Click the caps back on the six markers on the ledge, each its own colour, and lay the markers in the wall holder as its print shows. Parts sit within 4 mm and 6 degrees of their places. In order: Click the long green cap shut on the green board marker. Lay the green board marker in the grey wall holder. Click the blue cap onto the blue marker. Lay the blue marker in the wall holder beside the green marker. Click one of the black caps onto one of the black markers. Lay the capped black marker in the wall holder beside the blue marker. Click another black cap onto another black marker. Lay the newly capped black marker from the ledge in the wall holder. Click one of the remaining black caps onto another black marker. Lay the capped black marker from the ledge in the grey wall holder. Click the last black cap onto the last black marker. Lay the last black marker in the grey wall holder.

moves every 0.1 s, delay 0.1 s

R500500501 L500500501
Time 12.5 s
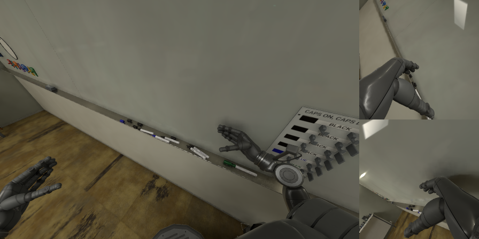C541 R545591326402503522522498598096t515488623i521606624m504606625r487607622l472604602e592622221 L404591290568497573573504432096t515512623i521394624m504394625r487393622l472396602e419620171 E481539

B499500497
B496502489
B492503477
B489505465
B485507454
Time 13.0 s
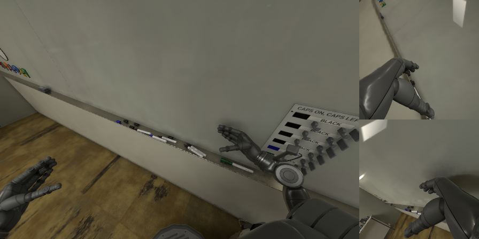C541 R545591326402503522521498598096t515488623i521606624m504606625r487607622l472604602e592622222 L404591290568497573573504432096t515512623i521394624m504394625r487393622l472396602e419620170 E481539

B482509444
B479510435
B478511429
B476512424
B475513420
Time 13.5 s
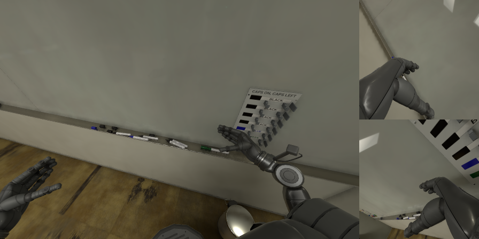C541 R545591326402503522522498598096t515488623i521606624m504606625r487607622l472604602e591622224 L404591290568497573573504432096t515512623i521394624m504394625r487393622l472396602e420620170 E481539

B474513418
B474513417
B474513420
B475512424
B477511429
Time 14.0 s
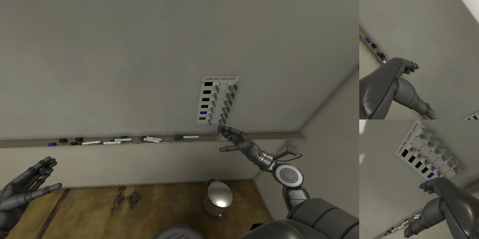C541 R545591326402503522522498598096t515488623i521606624m504606625r487607622l472604602e591622225 L404591291568497573573504432096t515512623i521394624m504394625r487393622l472396602e420620171 E481539

B480510435
B482509442
B485507453
B488506464
B492504476
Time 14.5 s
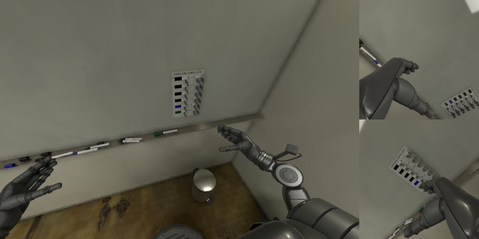C541 R545591327402503522522498598096t515488623i521606624m504606625r487607622l472604602e592622223 L404591291568497573573504432096t515512623i521394624m504394625r487393622l472396602e419620172 E481539

B496502487
hold
hold
hold
hold
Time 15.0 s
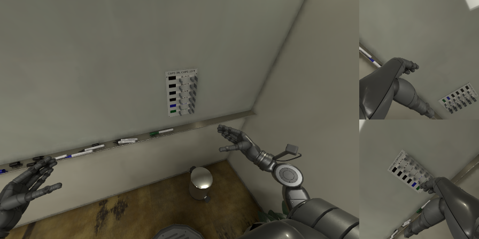C541 R545591326402503522522498598096t515488623i521606624m504606625r487607622l472604602e592622221 L404591291568497573573504432096t515512623i521394624m504394625r487393622l472396602e418620171 E481539

hold
hold
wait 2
Lm500502500
Li498500500m500519499r500511501l500502501
Li496500500m500544485r500542494l502524507
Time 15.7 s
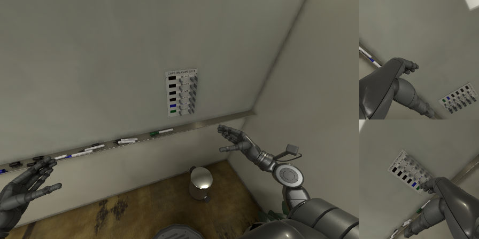C541 R545591326402503522522498598096t515488623i521606624m504606625r487607622l472604602e592622221 L404591290568497573573504432096t515512623i521394624m504394625r487393622l472396602e419620171 E481539

Li495500500m502555462r502563467l506554496
Lm502541456r503551448l507561468
Li498500500m502518469l505539455
Ll501511465
Lm500501494l500499483
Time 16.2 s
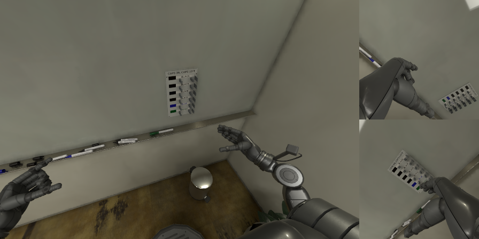C541 R545591326402503522522498598096t515488623i521606624m504606625r487607622l472604602e592622221 L404591290568497573573504432071t515512623i516396624m506456582r490460575l479462577e419620171 E481539

Lm500500495r500500495
Rm500498500
Ri498500500m500481499r500489501l500498501
Ri496500500m500456485r500458494l502476507
Ri495500500m502445462r502437467l506446496
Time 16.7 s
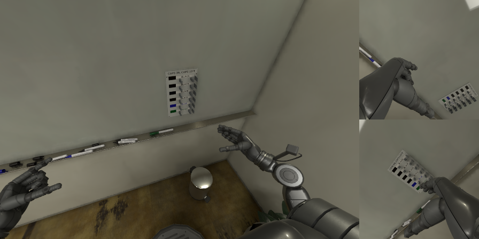C541 R545591326402503522522498598096t515488623i521606624m504601625r487604622l472604603e592622221 L404591290568497573573504432072t515512623i516395624m506456574r490460567l478461560e419620171 E481539

Rm502459456r503449447l507439468
Ri498500500m502482469r502476456l505461455
Rr501496479l501489465
Rm500499493l500501483
Rr500500498
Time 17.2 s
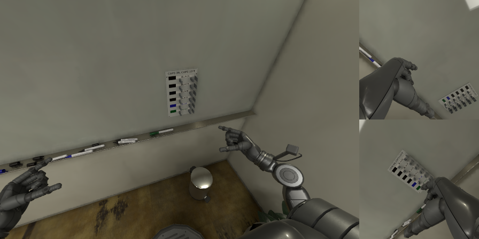C541 R545591326402503522522498598072t515488623i516605624m506544579r490539571l479538566e592622221 L404591290568497573573504432072t515512623i516395624m506456574r490460566l478461560e419620171 E481539

R500501501r500501496l501500497 L500502501
R500506501e501504498 L500506501e502507500
R500513501r500500498e502510498 L500512501e503514501
R499519502r500500499e503516499 L499519502e503520501
R499523502e500518498 L499523502e505523502
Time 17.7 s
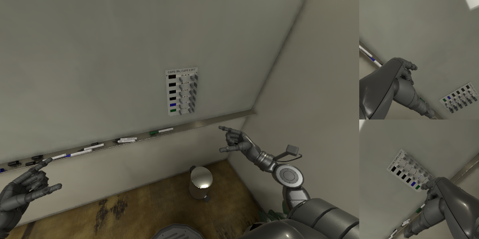C541 R545591326402503522522498598072t515488623i516605624m506543575r490540567l479539560e592621220 L404592290568497573573504432072t515512623i516395624m506456574r490460566l478461560e420620171 E481539

R499528502499500500500e497520496 L499529502499500500500e508525502
R500526501e497520497 L500526501e507523501
R500523501e498519498 L500523501e504522500
R500522501e499519498 L500521501e503522500
R500522501e498519499 L500522501e503522501
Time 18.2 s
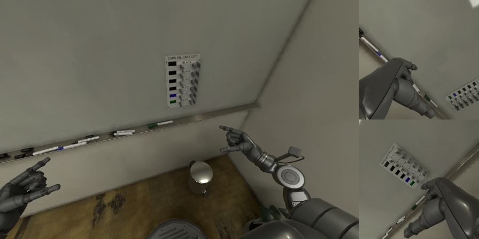C543 R547592321402503522522499598072t515488623i516605624m506543575r490540566l479539560e593619214 L406592286568497573573503432072t515512623i516395624m506456574r490460566l478461560e424620168 E481539

R499522501e497520499 L500523501e504522501
R499522501e497520499 L500523501e504522501
R499523501e497520499 L499523501e504523501
R500523501e497521499 L499522501e504523502
R500522501e496521499 L500522501e504523502
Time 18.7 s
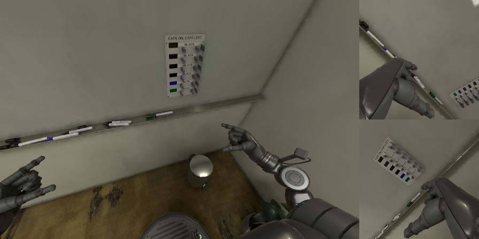C546 R549590315402503522522499598072t515488623i516605624m506543575r490540566l479539560e594615207 L408591280568498573573503432072t515512623i516395624m506456574r490460566l478461560e427618162 E481539

R500522501e495521499 L500522501e505523502
R500522501e495520499 L500522501e504522502
R500521501e495520499 L500520501e504522502
R500521501e494521499 L500521501e505523503
R500521501e493522499 L500521501e506524503
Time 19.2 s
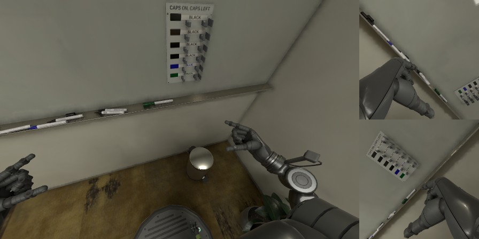C550 R552587307403503522522499598072t515488623i516605624m506543575r490540566l479539560e594611199 L411587272568498573573503432072t515512623i516395624m506456574r490460566l478461560e431614155 E481539

R499518500e494521500 L500518501e504523503
R499513500e496519501 L500512500e501521502
R500506500501500500500e497513501 L500506500501500500500e502514502
Le502506501
L500499500
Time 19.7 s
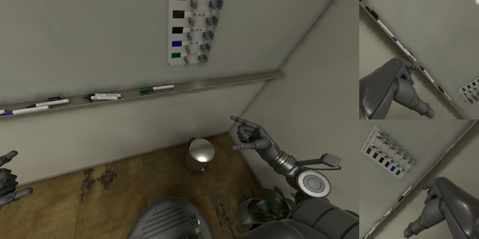C554 R555579298403503523523499597072t515488623i516605624m506543575r490540566l479539560e595606190 L414580264569497573573504431072t515512623i516395624m506456574r490460566l478461560e435610148 E481539

R500501500
hold
hold
E501499
E516484
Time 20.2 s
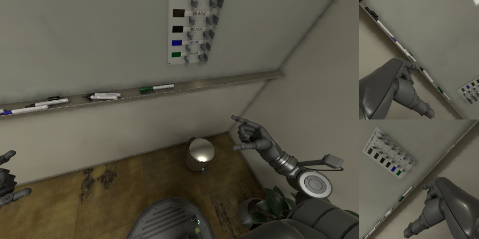C553 R555579298403503523523498597072t515488623i516605624m506543575r490540566l479539560e594606190 L414580264569497573573504432072t515512623i516395624m506456574r490460566l478461560e435610149 E481539

E541460
E566436
E574428
E559443
hold
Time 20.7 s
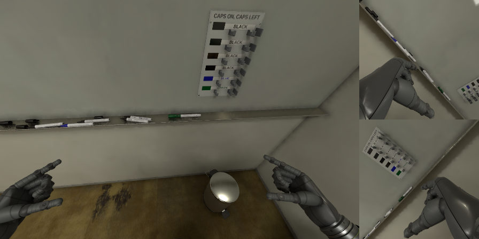C541 R571585280411503545545498589072t515488623i516605624m506543575r490540566l479539560e583611166 L425585280584497554554504416072t515512623i516395624m506456574r490460566l478461560e419615163 E495525

hold
hold
hold
hold
hold
R497501510505498496500t500501500i500499500 L508496510504503506500t500499500i500501500
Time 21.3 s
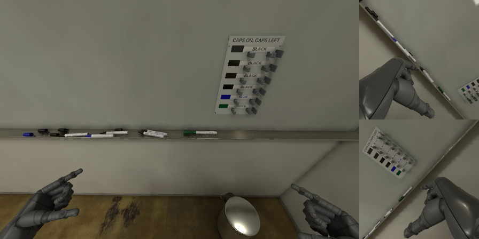C536 R575587274415503552552498585072t515488623i516605624m506543575r490540566l479539560e579613159 L430587285588497548548504412072t515512623i516395624m506456574r490460566l478461560e415617169 E500521

R493501519510496491500t500506502i500494502 L517491519507505513500t500494502i500506502
R489501528513496488500t500512501i500489501 L526487528509506517500t500488501i500511501
R488501530513497488500t500515501i500485501 L529486530509506517500t500485501i500515501
R488499531512498488500i500488500 L531485531509505516500i500512500
R489498531511498488500t500510500i500491500 L532486530509504516500t500490500i500509500e476502550
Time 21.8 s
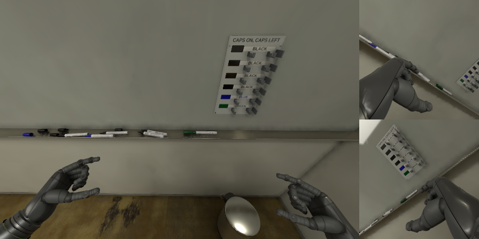C536 R571587284413508548545475585051t515502625i516591626m506543575r490540566l479539560e581621170 L441583296591512540536525410051t515498625i516409626m506456574r490460566l478461560e404619183 E500521

R489496532510499487500t500513500i500487500m500500498r500500499l500500499 L533486531508503516500t500487500i500513500m500500499r500499499l500500499e484504555
R490495532509500487500t500502500i500499500m500500499r500501500l500500499 L533488531507502516500t500498500i500501500m501500500
R491494532508501486500t500509499i500491499 L533488531506501516500t500491499i500509499m500500499
R491494531506501486500t500498500i500504500m500500501l500500501 L533488530505500516500t500502500i500496500m500500501
R492493531504502486500t500498500 L533488530503500515500t500502500r500500501
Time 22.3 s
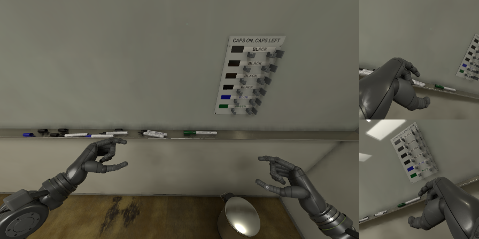C536 R565586300415520550535451580033t515513624i516579625m506543574r490541566l479539559e588627189 L457578311587532539522545414034t515487624i516421625m506456574r490459565l478461559e396621211 E500521

R492492531503502486500 L534489530502499515500
R493491531502502485500r500499500e518498540 L534490530500498515500
R493492531500503485500 L535491529499498515500
R493492532498503484500 L535491530498498515500
R494493532496503484500 L535492530497497515500
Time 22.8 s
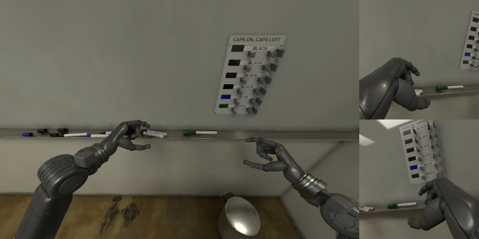C536 R562583316425539553524441577040t515509625i516585626m506543574r490540566l479539560e598626208 L474574326575553540511551414040t515491625i516415626m506456575r490459566l478461559e404619242 E500521

R495494532495503483500 L535494530495497515500
R495495531494503483500 L534497530494497514500
R495498532493502482500 L533500530493497514500
R496501531492502482500 L531505529493497514500
R496502526491502482500 L524511524492497514500
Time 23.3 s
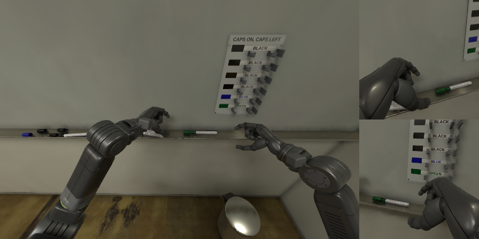C536 R560583333442565550510445583040t515509625i516585626m506543574r490540566l479539560e605618231 L491573342557574537503544410040t515491625i516415626m506456575r490459566l478461559e419608268 E500521

R497502520491501483500 L515514517492498513500
R498501511495501489500 L506509508495499508500
L501503502498499503500
R499500498500500499500
R499498498
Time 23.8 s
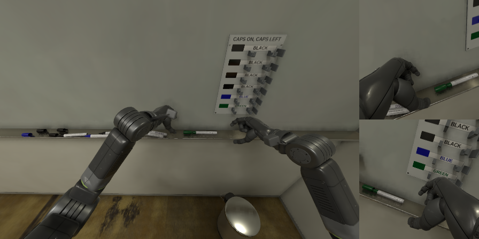C536 R560584340457579544501452588040t515509625i516585626m506543574r490540566l479539560e608610245 L496578348544584531499535406040t515491625i516415626m506456575r490459566l478461559e427601277 E500521

hold
hold
hold
R498497499 L498498498
hold
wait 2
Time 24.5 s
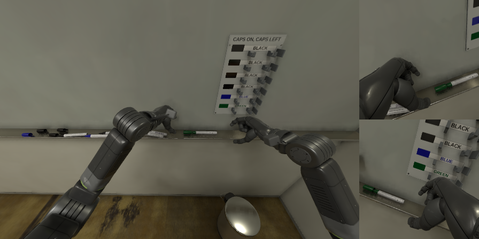C536 R559584340457579544501452588040t515509625i516585626m506543574r490540566l479539560e608610245 L496578347544584532499535406040t515491625i516415626m506456575r490459566l478461559e427601277 E500521

R493503503494501498500 L504507499497500503500
R487508507489502495500 L509517498494499506500
R482514511486502493500 L512526497493498507500
R482518511486502493500 L513529496493498507500
R484517509486502493500 L511527497492498507500e506497503
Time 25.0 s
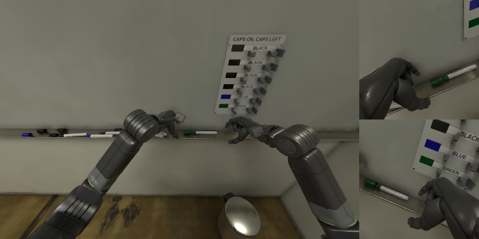C536 R555589343463587532500466594040t515509625i516585626m506543574r490540566l479539560e605607252 L499586347537589526499528404040t515491625i516415626m506456575r490459566l478461559e429601278 E500521

R488514507487503494500 L508522497493499506500e500490507
R493510504491502496500 L503515499495499504500e497492505
R497509500 L500511499
R500507499 L500507499
R500507498 L500506498
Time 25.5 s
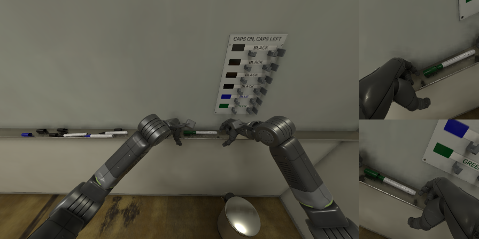C536 R551596345470594519501481598040t515509625i516585626m506543574r490540566l479539560e601604261 L502596346530594518499519402040t515491625i516415626m506456575r490459566l478461559e430599279 E500521

R498504499 L503504499
R496501499 L506501499
R494499500 L508499499
R495498499 L507498499
L506499500
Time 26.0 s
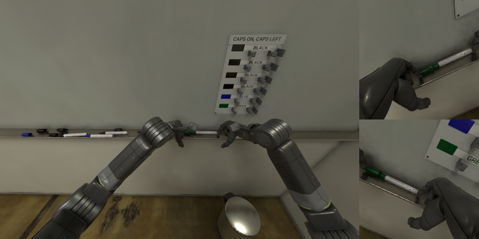C536 R550598345470594519501480598040t515509625i516585626m506543574r490540566l479539560e600605260 L505598346530594518498520402040t515491625i516415626m506456575r490459566l478461559e432600279 E500521

R498498499 L505499500
L505499499
L506498498
L506499499
L505499499
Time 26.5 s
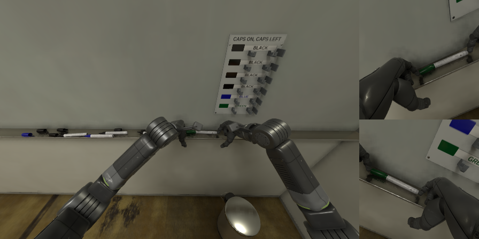C536 R549598345470594519501480598040t515509625i516585626m506543574r490540566l479539560e600605260 L508597346530594518498520402040t515491625i516415626m506456575r490459566l478461559e434600279 E500521

L503499499
hold
hold
hold
R501499500i499500500 L498499501i499500500
R502499501500500499500 L498499502
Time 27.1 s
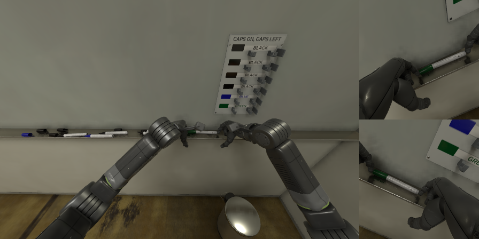C536 R549598345470594519501480598040t515509625i515585626m506543574r490540566l479539560e600605260 L509598346530594518499520402040t515491625i515415626m506456575r490459566l478461559e436600280 E500521

R499499501 L501499502501499500500
R494499501 L504498501
R494499502 L504498501
R496499504i501500500 L502498503
R498499506 L501499504i502501500
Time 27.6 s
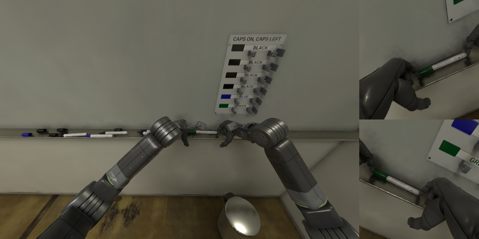C536 R549598346471594519501480598040t515509625i514585626m506543574r490540566l479539560e599605261 L510597347529594519500520402040t515491625i514415626m506456575r490459566l478461559e437600280 E500521

R498499506 L501499505
R498498506 L501499505
R497498506i502499500 L502498504
R494499504 L504499502
R490499501 L508499500i502500500
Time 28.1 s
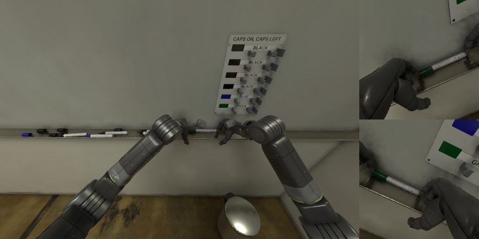C536 R549598349471594519502481598040t515509625i514585625m506543574r490540566l479539560e598604263 L510598350529594519500520402040t515491625i514416625m506456575r490459566l478461559e438599281 E500521

R487499499i503499500 L511499498
R485499498 L513498497i504501500
R485499498 L513498497500503499500
R485498498i506495501 L513498497i506501501
R485499498i506494501 L513499497
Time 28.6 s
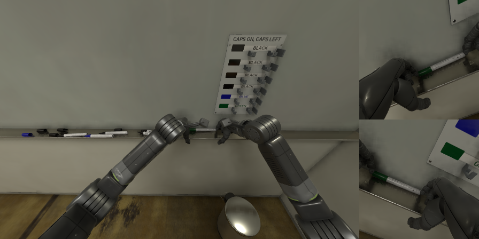C536 R548598350473594520505480598042t515509625i512588624m506543574r490540566l479539560e596604264 L511598351528594520503520402040t515491625i512416624m506456575r490459566l478461559e440598281 E500521

R486499498i507493501 L512499496
R490499497 L509499496i507501501
R494499497i508492502 L504499496
R498499497i508492502 L500499496i508501501
R500499496i508493501 L496499495
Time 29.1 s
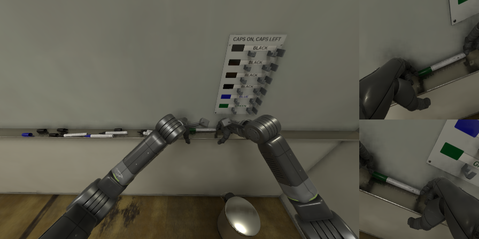C536 R548598350472594520505480598041t515509625i513586625m506543574r490540566l479539560e596604264 L511598351528594520503520402040t515491625i513415625m506456575r490459566l478461559e440598281 E500521

R495499495 L493499494i507502501
R489499495 L492498494e488500498
R491499496 L492499495
R497499497i503501501 L494498497
R503499497i503502501 L495499498i503502501
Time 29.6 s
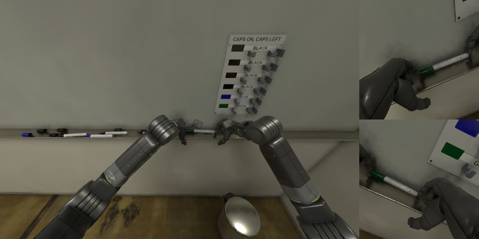C536 R547598349472594520503480598037t515509625i518579626m506543574r490540566l479539560e597605263 L507598349529594520501520402040t515491625i518416626m506456575r490459566l478461559e435599280 E500521

R504499498i501503500 L495499498i502501500
R503499499i499503500 L496499498i500501500
Ri497503499 L497499499i497499500
R500498499i496502500 Li496498500
Ri496501499 Li496499499
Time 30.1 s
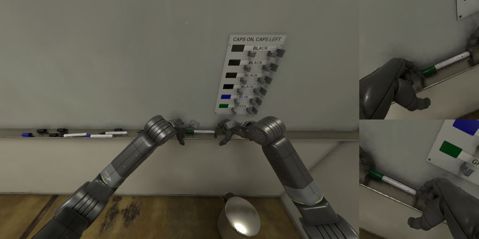C536 R549598348471594519501480598039t515509625i519583626m506543574r490540566l479539560e598605262 L505598349530594519499520402039t515491625i520417626m506456575r490459566l478461559e433600280 E500521

Li497500499
hold
R500498499 L499497499t500498500i499502500
R500493499 L498491499t500493500i500508500
R500487499 L494484499501500499500t500489500i500512500
